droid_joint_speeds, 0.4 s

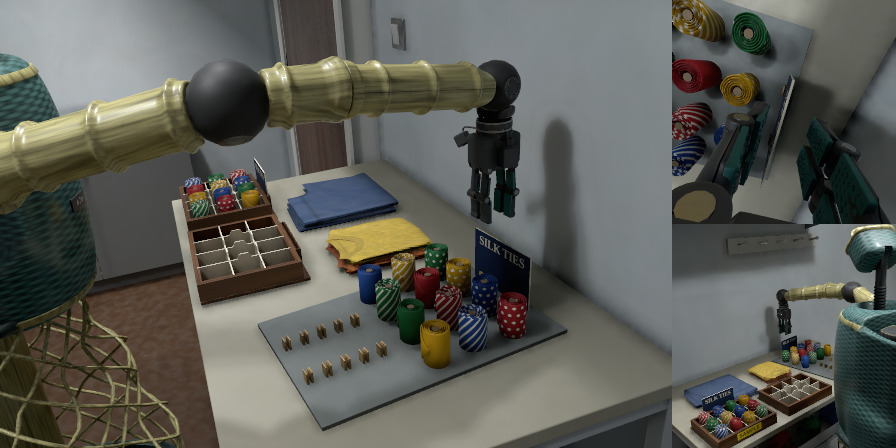R joints 104 10 61 46 118 81 -82, 1004 -71 177, 0 -1 -100, 93 37 -1, 40. Torso joints 636. Base. Camera 721 -1089 630, -1 91 -41, 100 -3 -9

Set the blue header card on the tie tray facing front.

[-0.05, 0.04, -0.01, -0.01, -0.03, -0.06, -0.05, 0.89, 0.000, 0.000, 0.000, 0.000]
